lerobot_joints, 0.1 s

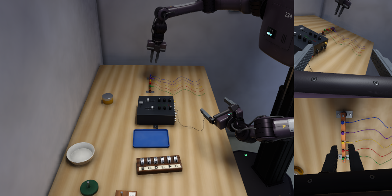R joints 65 65 -70 67 -73 -9 11, 535 -500 956, 16 -1 -99, -96 23 -16, 20. L joints 20 55 -50 95 -31 45 -138, 432 76 991, 10 -99 -7, -97 -11 22, 110. Torso joints 829. Base. Camera 960 864 1652, -22 -79 -56, -96 27 0
{"right_j1.pos": 64.8, "right_j2.pos": 65.3, "right_j3.pos": -70.2, "right_j4.pos": 67.1, "right_j5.pos": -73.3, "right_j6.pos": -8.5, "right_j7.pos": 11.3, "right_grip.pos": 18, "left_j1.pos": 20.0, "left_j2.pos": 54.9, "left_j3.pos": -49.9, "left_j4.pos": 95.3, "left_j5.pos": -31.2, "left_j6.pos": 44.5, "left_j7.pos": -138.2, "left_grip.pos": 100, "t1.pos": 828.5, "forward.pos": 0.0, "left.pos": 0.0, "turn_left.pos": 0.0}

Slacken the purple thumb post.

{"right_j1.pos": 72.2, "right_j2.pos": 54.0, "right_j3.pos": -75.9, "right_j4.pos": 48.4, "right_j5.pos": -80.2, "right_j6.pos": -7.5, "right_j7.pos": 14.0, "right_grip.pos": 18, "left_j1.pos": 19.9, "left_j2.pos": 55.0, "left_j3.pos": -49.8, "left_j4.pos": 95.5, "left_j5.pos": -31.2, "left_j6.pos": 44.6, "left_j7.pos": -138.1, "left_grip.pos": 100, "t1.pos": 828.0, "forward.pos": 0.0, "left.pos": 0.0, "turn_left.pos": 0.0}
